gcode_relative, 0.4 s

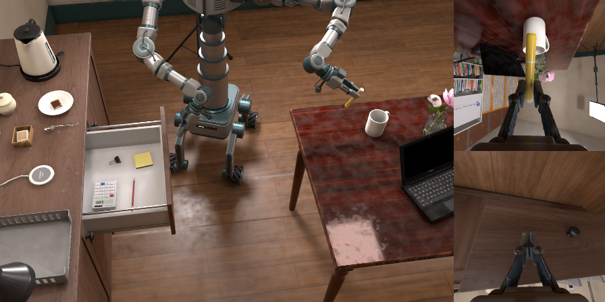R 523 -18 132, 36 -41 -84, 80 60 5, 0. L 360 692 391, 4 86 -50, -100 6 2, 15. Base. Camera 1904 500 1834, -61 -13 -78, -22 97 1

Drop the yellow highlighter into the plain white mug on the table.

T1 G91 G1 X-0.8 Y0.1 Z-28.5 A-7.7 B-1.9 C2.9 S0.5
T2 G91 G1 X-11.1 Y38.5 Z7.6 A3.3 B-1.3 C4.5 S0.0
